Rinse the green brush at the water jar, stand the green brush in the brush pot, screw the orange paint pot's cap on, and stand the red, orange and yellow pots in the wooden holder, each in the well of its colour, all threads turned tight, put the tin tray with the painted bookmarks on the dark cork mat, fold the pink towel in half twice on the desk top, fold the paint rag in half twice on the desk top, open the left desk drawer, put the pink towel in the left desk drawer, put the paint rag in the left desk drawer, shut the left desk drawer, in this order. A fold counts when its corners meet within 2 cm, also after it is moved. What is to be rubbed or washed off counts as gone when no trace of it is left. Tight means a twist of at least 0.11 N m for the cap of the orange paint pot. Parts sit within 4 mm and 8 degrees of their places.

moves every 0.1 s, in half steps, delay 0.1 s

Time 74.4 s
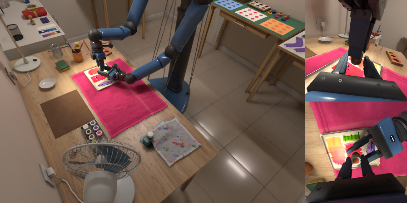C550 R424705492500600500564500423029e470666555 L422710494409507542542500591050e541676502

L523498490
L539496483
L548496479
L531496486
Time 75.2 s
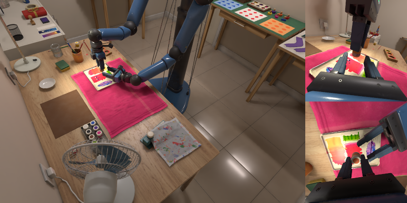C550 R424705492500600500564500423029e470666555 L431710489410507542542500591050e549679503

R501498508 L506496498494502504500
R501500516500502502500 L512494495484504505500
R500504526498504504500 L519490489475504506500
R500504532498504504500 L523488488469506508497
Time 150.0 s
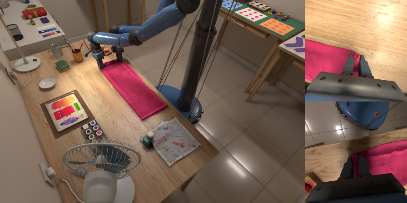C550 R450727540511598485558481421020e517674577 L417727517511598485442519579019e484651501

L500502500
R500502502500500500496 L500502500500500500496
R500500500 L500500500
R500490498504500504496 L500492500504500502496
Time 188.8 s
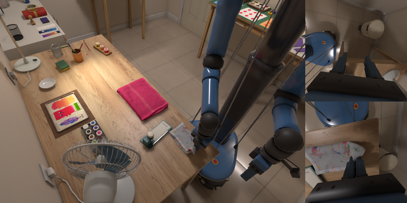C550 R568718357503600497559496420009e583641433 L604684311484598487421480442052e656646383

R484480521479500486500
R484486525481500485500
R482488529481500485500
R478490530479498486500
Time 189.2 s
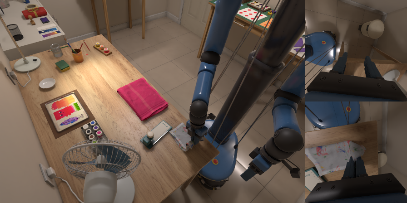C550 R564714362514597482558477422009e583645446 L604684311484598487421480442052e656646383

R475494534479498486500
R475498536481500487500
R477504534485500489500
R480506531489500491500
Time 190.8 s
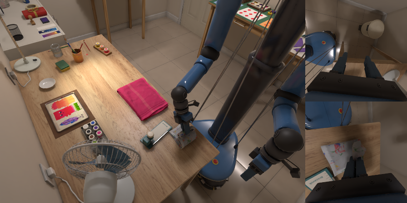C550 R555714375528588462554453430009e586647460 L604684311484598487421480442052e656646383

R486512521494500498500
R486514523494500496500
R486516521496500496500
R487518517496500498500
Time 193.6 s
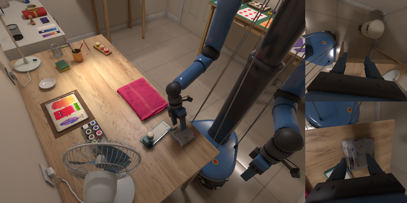C550 R547716387522593470556463426058e588647463 L603684311484598487421480442052e656646383

R491472507517500511500
R494470502517500513500
R494472498515500511500
R496478498511500509500
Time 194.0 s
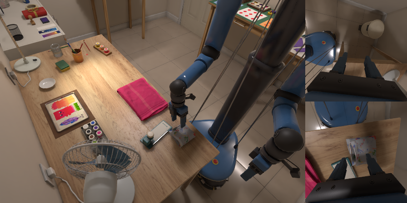C550 R546710388514597481559476423058e587647462 L604684311484598487421480442052e656646383

R498488498
R500496500
hold
hold
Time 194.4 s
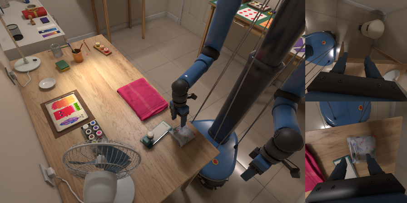C550 R545708388511598484559481422058e587647461 L604684311484598487421480442052e656646383

hold
B499498500
B496494500
B493490500
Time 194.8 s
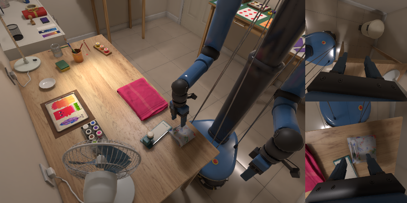C550 R545708388511598484559481422058e587647461 L603685312484598488421480442052e656646383

R500498504500500500500 B490486500
B488482500
B485479500
B483476499
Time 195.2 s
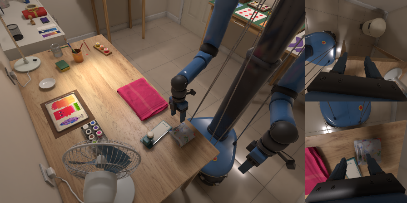C550 R545708398511598485559481422058e586647471 L603685322484598488421480442052e656646393

B481473499
B479470500
B477467500
B475464500
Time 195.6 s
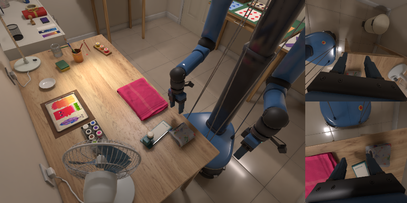C550 R545708412511598485559481422058e586647483 L603685335484598488421480442052e656646405

B474462500
B473460500
B471459499
B470458499
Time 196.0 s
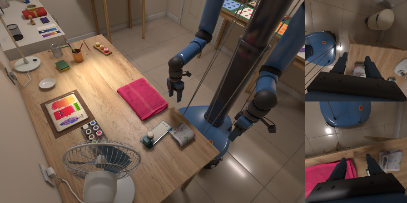C550 R544708433511598484559481422058e586647503 L602684357484598487421480442052e655646425

B470456499
B470456500
B469455500
B469456500
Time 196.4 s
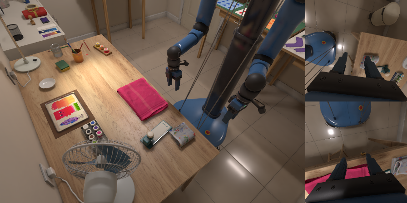C550 R544708460511598484559481422058e585647533 L602684383484598488421480442052e655646455

B469456499
B470457499
B471458500
B472460500
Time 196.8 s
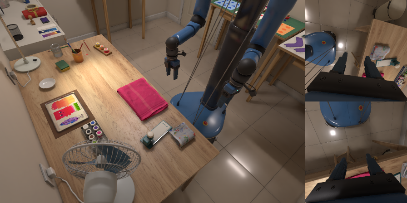C550 R543708481511598484559481421058e585647551 L601684404484598487421479443052e654646473

B473462500
B475464500
B477466500
B478468499
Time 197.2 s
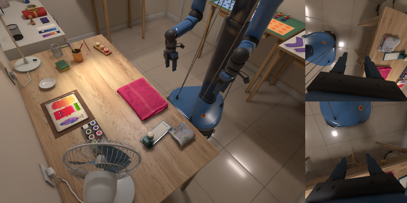C550 R543708504511598484559481421058e584647576 L601684427484598487421479442052e654646498

B480472499
B482475500
B485478500
B487481500
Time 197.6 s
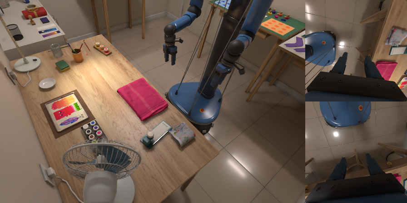C550 R543708518511598484559481421058e584647591 L600684441484598487421479443052e654646512

B490486500
B493490500
B496493500
B498496500
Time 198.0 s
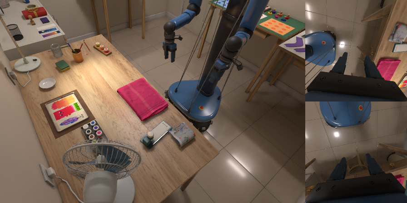C550 R542708524511598484559481421058e584647596 L600684447484598487421479443052e654646518

hold
hold
hold
hold
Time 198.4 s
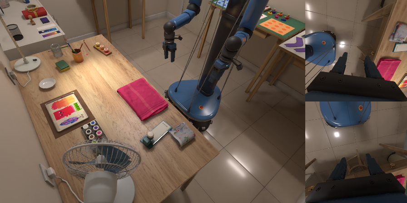C550 R542708524511598484559481421058e584647597 L600685447484598488421480443052e653646519

hold
R496498496498494504500 L492500499498494504500
R493498489497486508500 L480504497498486506500
R487498483497478512500 L470508496497480510500
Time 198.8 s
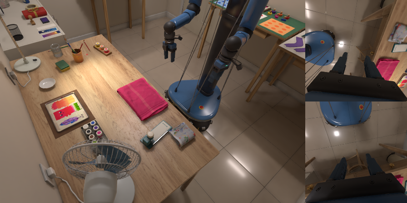C550 R542708523510598484562481424058e584647597 L599685447482597486423478440052e654646519

R484498477497472516500 L462508493495474514500
R484498475497468518500 L460510493495470518500
R484498477497468518500 L461510491497470518500
R484498477497468516500 L461508491499470518500
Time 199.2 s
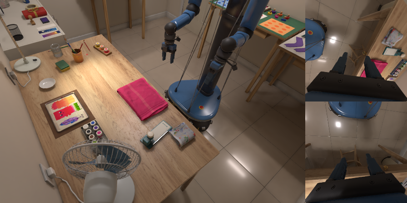C550 R538708519502599483579488439058e583647595 L591687446476595479440468427052e654646519

R484498477497470518500 L460508493499470520500
R484496477499470518500 L460508493499470520500
R484496477499468518500 L460508493501472520503
R484498477499468516500 L461508491502472522500
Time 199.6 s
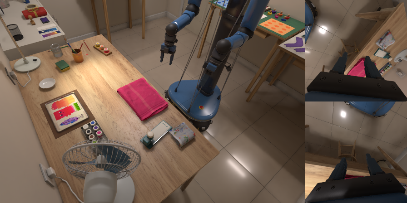C550 R535707513493598481592499460058e582646593 L582689444468590472463461416052e655646518

R484498477501470516500 L460510493502472522500
R484498477501470518500 L462508493504472522500
R484498477503470518500 L462508493506472523500
R484496477503470516500 L460508493506474523500
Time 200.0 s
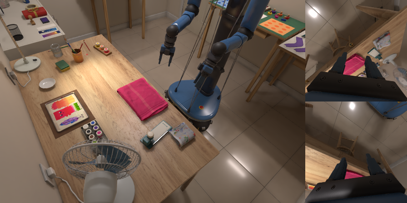C550 R531707508485597479598512483058e580646590 L573691442460585467490460409055e654646517

R484496477503472516500 L458510493506474523500
R482498475503472516500 L458510493506474525500
R482498475505470516500 L458508493508476525500
R484498477505470516500 L460508493510476523500
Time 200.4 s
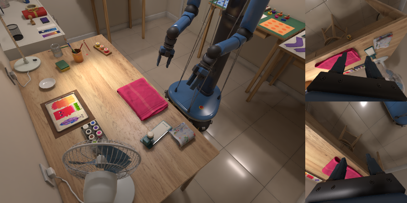C550 R527706503478595477597524506058e579646586 L564693441452579462515465408055e653647515

R486496477505472516500 L462508493510476523500
R485498481505472518500 L466508494510476525500
R487498483505472516500 L472506496510476525500
R491498485507472517500 L476504496512476525500
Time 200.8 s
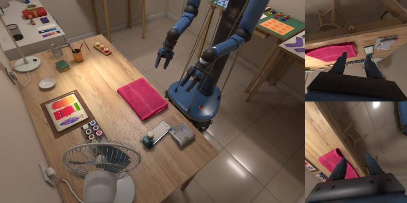C550 R524706498471592475589536528058e578645583 L556695439446573459538477410055e650647513

R493498487507474517500 L480504497512478525500
R493498491505476514500 L484504497510480523500
R494498494505480512500 L488502499509484519500
R496500498505486508500 L492500499507488515500
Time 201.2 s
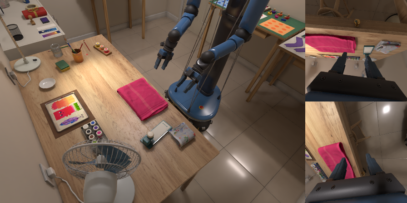C550 R522706495465590474577543547058e577645582 L551696438440567456555493417055e649647513

R498498498504490506500 L498500500505492508500
L500500500502496504500
L500500500
hold
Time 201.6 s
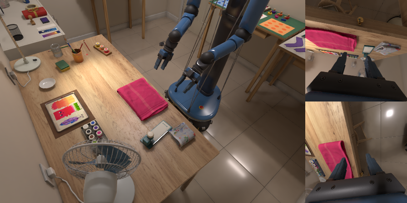C550 R521705495463589474572545552058e578645582 L551696438439564454559499419055e650647513

R500500500500498500500
hold
hold
hold
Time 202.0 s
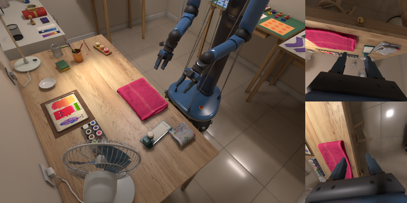C550 R521706495463589473572545553058e578645582 L551696438439564454559499419055e650647513

L500502500
Re500506502 L500506500e500506500
Re502514502 L500510500e500512500
R500498500e502518502 L500514500e500518500
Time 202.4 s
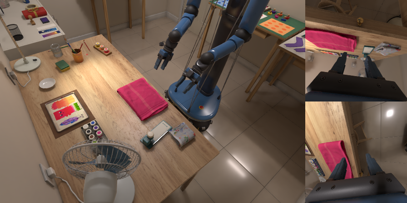C550 R521706495463589473572545553058e578645582 L551698438439564454559499419055e650647513

Re502520502 L500518500e500520500
Re502524502 L500522500e500524500
Re500528502 L500526500e500528500
Re500530500 L500530500e500530500
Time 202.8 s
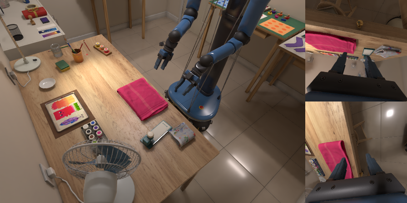C550 R521705495463589473572545553058e578651583 L550703438439564454559499419055e650653513

Re500534500 L500532500e500534500
Re500536500 L500534500e500536500
R500498500e500538498 L500536500e500538500
Re498538496 L500540500e500540500
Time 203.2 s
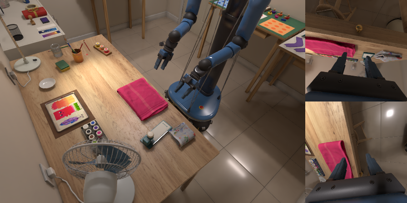C550 R521705495463589473572545553058e578657583 L550710438439564454559499419055e650659513

Re498540496 L500542500e500540500
Re498540494 L500542500e500540500
Re496538494 L500542500e500540500
Re496538494 L500542500e500540500
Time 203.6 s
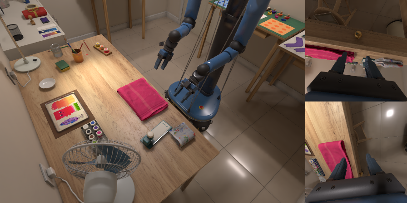C550 R521705495463589473572545553058e577666582 L550720438439564454559499419055e650668513

Re497538492 L500542500e500540500
Re497538492 L500542500e500540500
Re495538490 L500542500502500500500e500540500
Re495538490 L502540500e500540500
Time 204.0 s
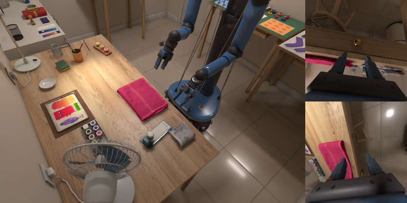C550 R521705495463589473572545553058e577674580 L550729438439564454559499419055e649677512

Re495536488 L502536500e502540502
Re495536488 L500532500e502540502
Re495536488 L500530500e502540502
R500500498e495532488 L500528500e502534502
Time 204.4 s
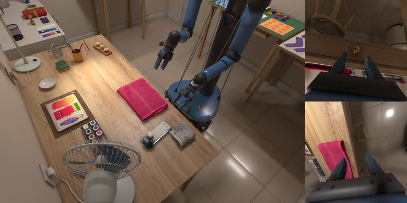C550 R521705495463589473572545553058e575683578 L551737438439565455559500419055e649686513

Re495524490 L500524500e502528500
Re496518494 L500520502e500520500
Re498514496 L500518502e500516500
L500514500e500512500
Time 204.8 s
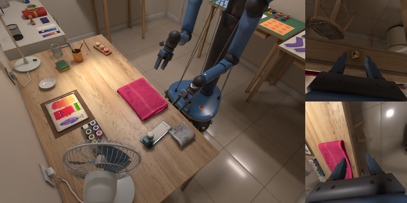C550 R521705495463589473572545553058e574688575 L550742438439565455559500419055e650692513

R500502500 L500508500e500508500
hold
hold
hold
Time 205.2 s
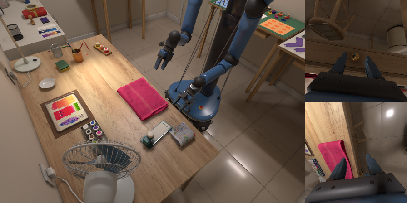C550 R521706495463589473572545553058e574690574 L550744438439565455559500419055e650694513

L492506495
L483512489500500502500
R500500500 L475516482
L472518478500500500497
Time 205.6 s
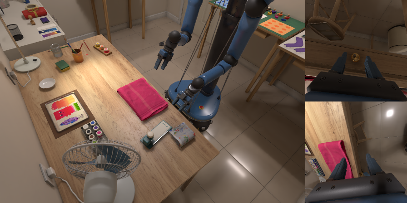C550 R521706495463589473572545553058e574690575 L548746437438564455559500419055e648694511

L470514478
L473512480500500500491
L481510487
L487506491
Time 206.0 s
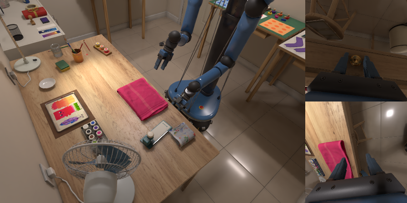C550 R521706495463589473572545553058e574690575 L542749432438564455559500419046e641694506

L492502495
L498500498
hold
L502500500500500500460
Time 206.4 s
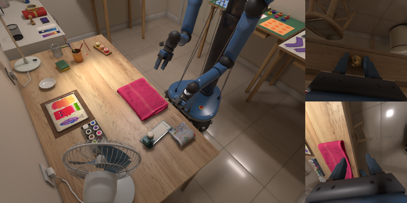C550 R521706495463589473572545553058e574690575 L540749431438564455559500419046e639693504

L500500500500500500460
L500500500500500500460
hold
hold
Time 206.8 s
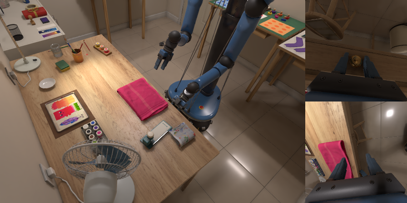C550 R521706495463589473572545553058e574690575 L540749431438564455559500419046e639693504

hold
hold
hold
L500498500500500500464
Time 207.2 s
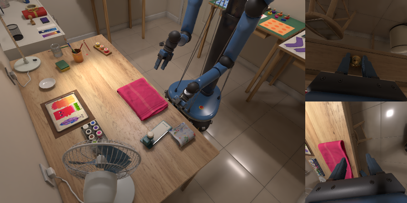C550 R521706495463589473572545553058e574690575 L540749431438564455559500419034e639693504

hold
hold
hold
hold
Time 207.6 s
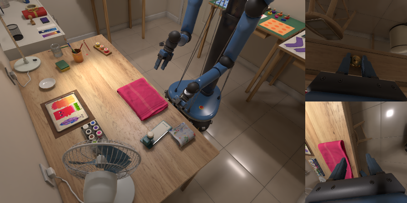C550 R521706495463589473572545553058e574690575 L540749431438564455559500419034e639693504

hold
hold
L502498504
L506498504
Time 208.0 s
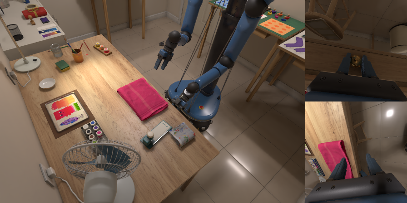C550 R521706495463589473572545553058e574690575 L540749431438564455559500419034e639693504

L509498509
L515498513
L527498522
L538498531
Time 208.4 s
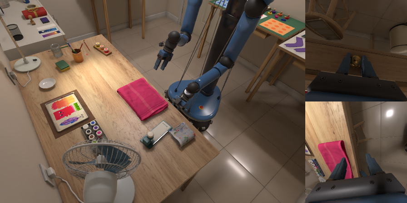C550 R521706494464589473572545553058e574690575 L541749431438564455559500419034e639693505

L549500540
L557500546
L561500546
L559500546
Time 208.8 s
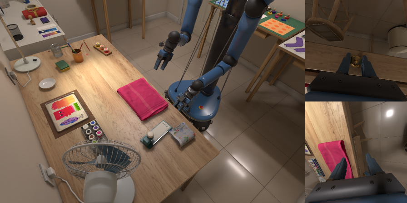C550 R521706495464589473572545553058e574690574 L550749438438564455559500419034e647694511

L559500546
L559500546
L561500548
L561500548
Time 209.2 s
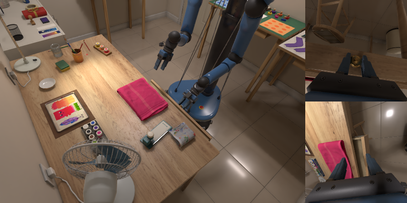C550 R521706494464589473572545553058e574690575 L561749446438564455559500419034e658693519

L557500546
L551500542
L543500537
L536500533
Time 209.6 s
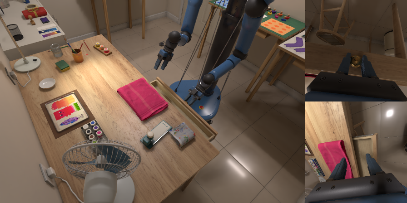C550 R521706494464589473572545553058e574690575 L572749453438564455559500419034e668691527

L528500526
L521500520
L513500515
hold
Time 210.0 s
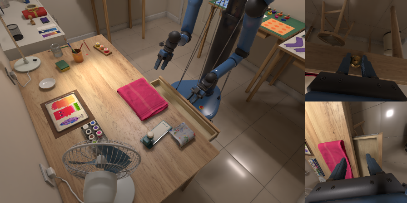C550 R521706495463589473572545553058e574690575 L575749456438564454559500419034e672689530

hold
L515500513
L521500516
L523500520
